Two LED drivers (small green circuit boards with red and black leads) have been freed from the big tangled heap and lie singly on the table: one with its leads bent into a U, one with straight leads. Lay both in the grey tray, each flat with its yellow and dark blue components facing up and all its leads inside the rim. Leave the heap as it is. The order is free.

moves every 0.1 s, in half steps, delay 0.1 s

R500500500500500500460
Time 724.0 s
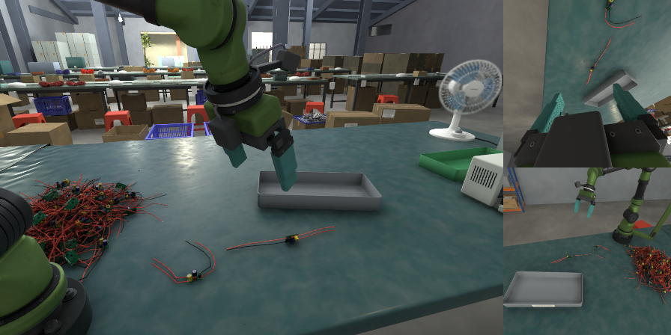C523 R503542348526590535428494569094e412474325

R494506501498488502460
R484518503495470503460
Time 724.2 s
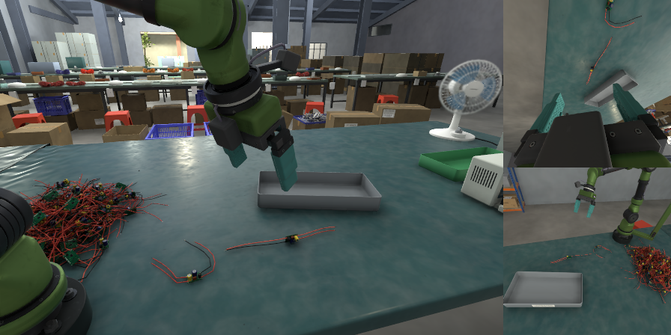C523 R503542348526590535427494569094e412474325

R475528506491450504500
R464536506487434507460
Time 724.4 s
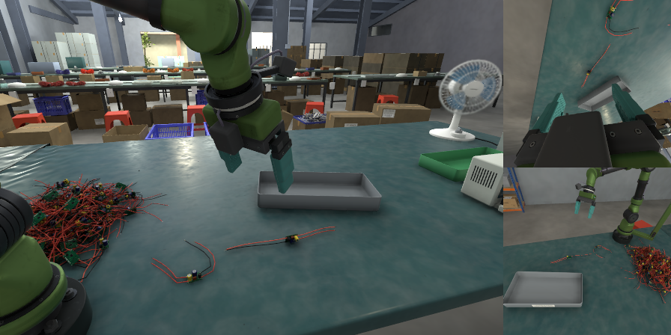C523 R500545348519591536418495558083e413474325

R462540504485426505467
R462542504484424503500
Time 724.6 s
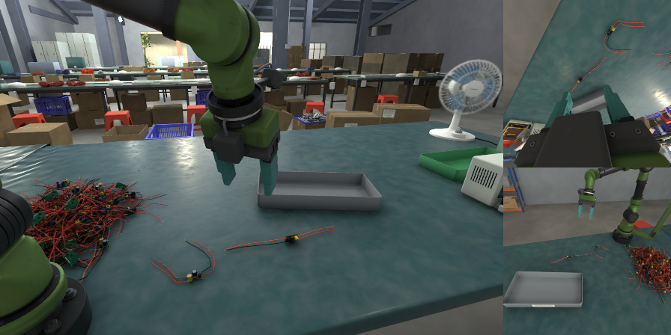C523 R496549349508594534406495534055e416474325

R464542504484422501500
R466542503483422498500
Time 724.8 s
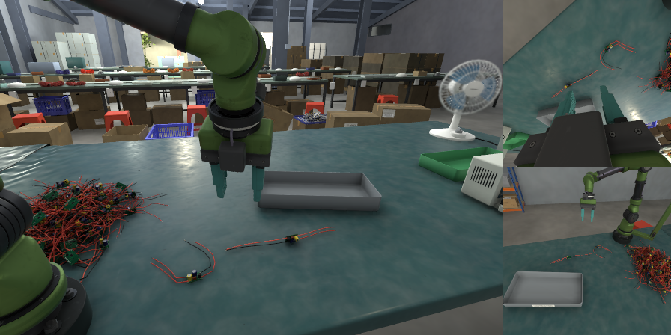C523 R492554349498596529400496506043e419475326

R466540501485424495500
R466540501485424495500
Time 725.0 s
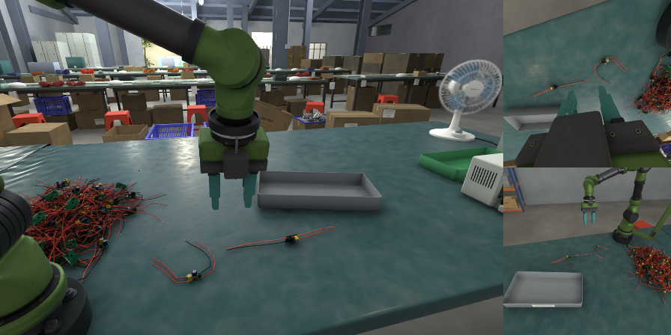C523 R489558350492597522403497477042e421475327

R467540501486422493500
R472542502487422488500
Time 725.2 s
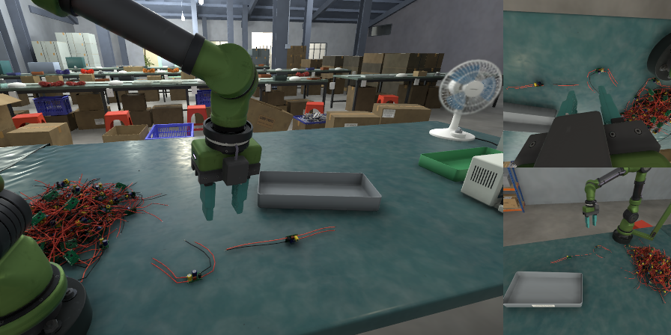C523 R485563350489598513414497450042e421475328

R472540502489424486500
R472540504491424488500
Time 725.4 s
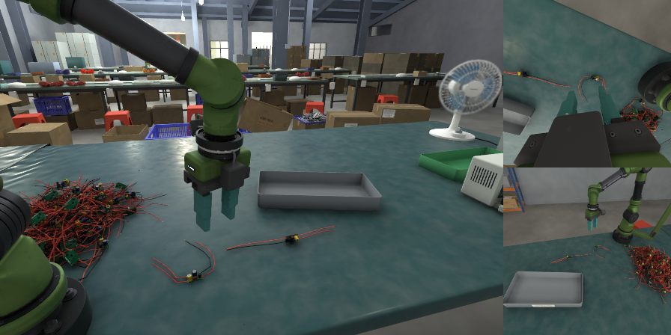C523 R482567350491599505432498427042e421475328

R474540504495424487500
R477542505497424484500
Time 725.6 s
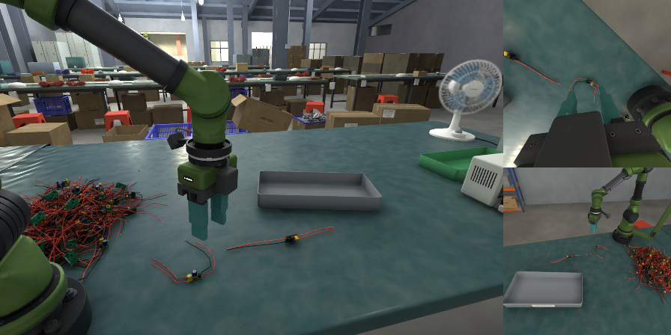C523 R479572350495600500456498410042e419475328

R477544505499426484500
R475544507501428484500
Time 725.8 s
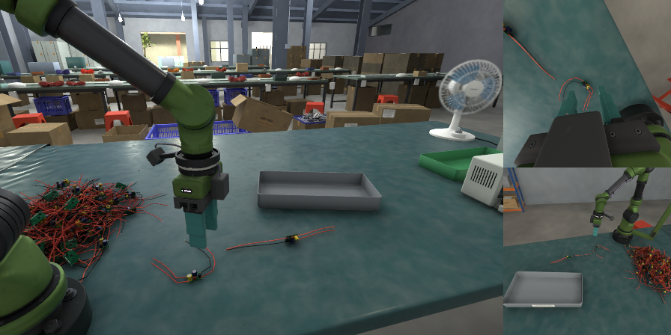C523 R476577351501600499484499401042e417474328

R471554508501436485500
R467566509502444489500
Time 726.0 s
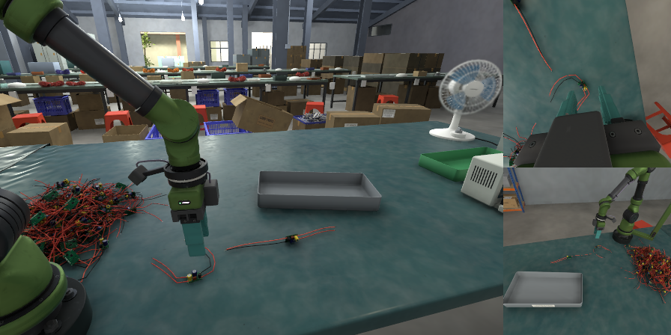C523 R473582351507600500510500401042e415474328

R471564508504454491500
R479550507505466493500
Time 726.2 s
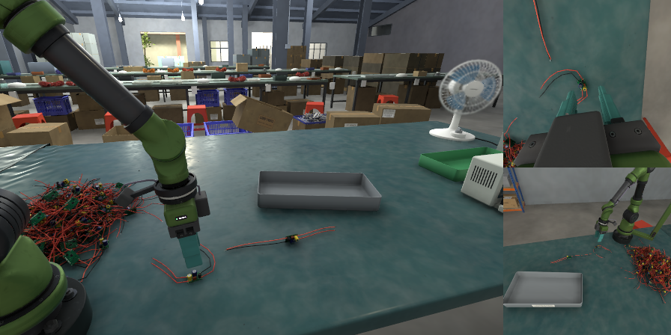C523 R469590352511599503530500405042e416474328

R487530505501480496500
hold
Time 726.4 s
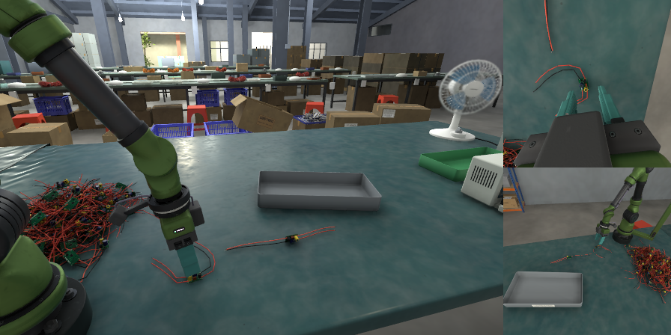C523 R467594353512599506541500409042e418475329

hold
R500500500
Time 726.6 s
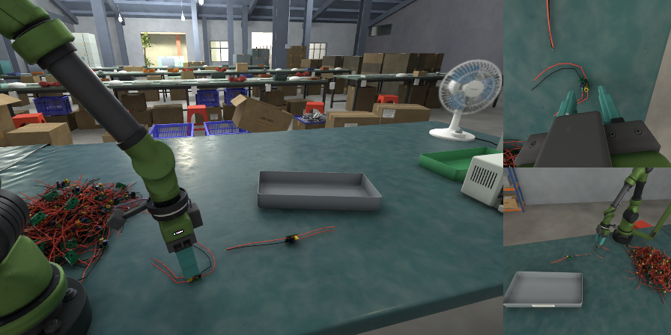C523 R467595353513599505542499409042e419475330

hold
R502504502
R508514508502502498500
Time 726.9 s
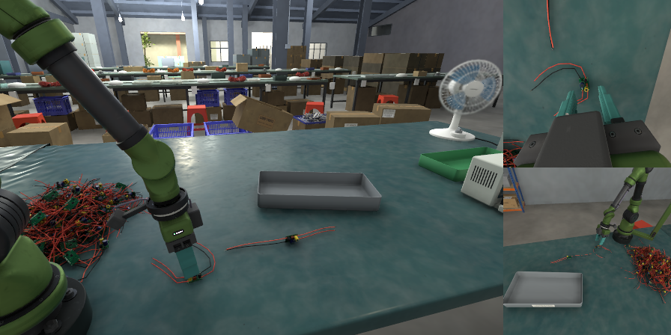C523 R467595353513599505542499409042e419475330

R514524515503504495500
R511528514
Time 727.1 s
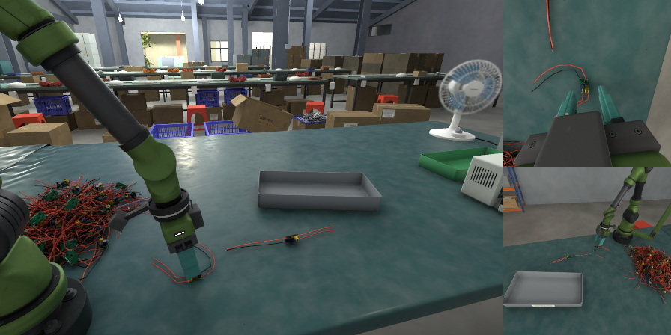C523 R468596354514599506541500409042e421475331

R508526510502502498500
R505524505502502498500
